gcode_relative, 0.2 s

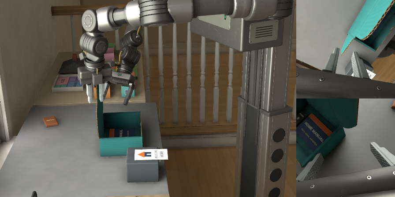R 400 -357 107, 51 32 -80, 54 -84 1, 110. L 577 -57 249, -1 -14 -99, -100 8 0, 30. Base. Camera 1052 1465 863, -38 -85 -36, -91 42 -3

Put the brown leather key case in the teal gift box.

T1 G91 G1 X26.9 Y-36.9 Z-7.0 A-0.3 B-0.8 C-4.8 S110.0
